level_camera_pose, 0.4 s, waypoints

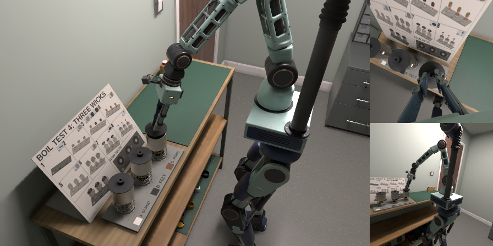R -100 817 906, -30 95 -9, -26 1 97, 21. Base. Camera 1004, 0 67 74, 100 0 0
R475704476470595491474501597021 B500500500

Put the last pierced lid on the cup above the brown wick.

R475707476470595492474501597015
